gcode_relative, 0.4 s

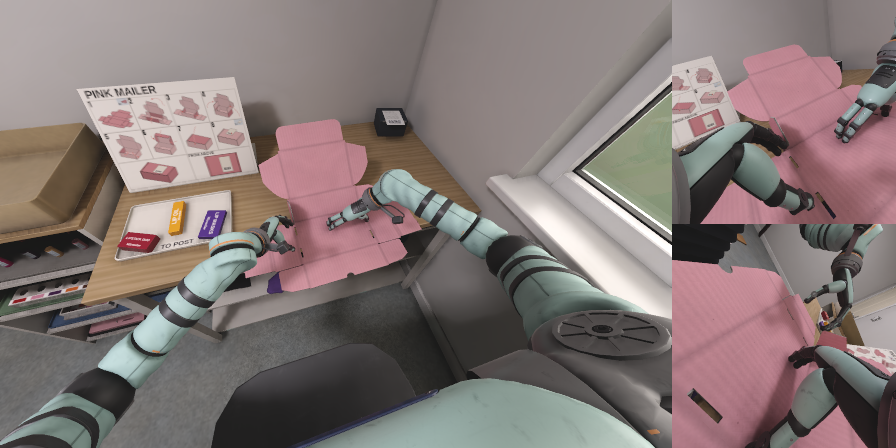R 511 -194 806, 24 1 -97, 1 100 1, 81, tips 13 -20 97, 18 99 98, 3 99 99. L 479 -13 855, 6 -50 -86, -99 7 -11, 62, tips 13 -2 105, 18 -77 106, 3 -76 106. Base. Camera 128 -23 1369, 56 -19 -80, -28 -96 3

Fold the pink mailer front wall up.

T1 M100 (thumb) -1.0 0.2 -0.1
T1 M100 (index) -0.3 -0.5 1.4
T2 G91 G1 X-39.3 Y-3.4 Z11.5 A2.3 B-14.5 C-2.3 S49.8
T2 M100 (thumb) 0.2 2.0 0.1
T2 M100 (index) 0.2 -0.4 0.1
T2 M100 (middle) 0.0 0.9 0.1
